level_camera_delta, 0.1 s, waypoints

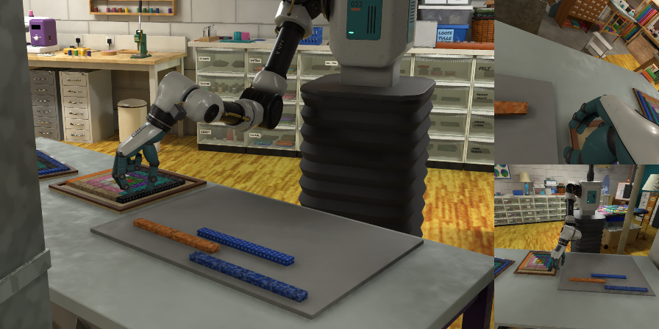R -233 415 1295, 6 100 -1, -96 5 -26, 27, tips 15 26 125, 24 68 125, 6 67 125, -10 40 66, -21 39 59. Base. Camera 1316, 0 27 96, 100 0 0

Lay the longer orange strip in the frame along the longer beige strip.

R536500437499474503499t500500500i500499500m500499500r500500499l501500500 B500500500
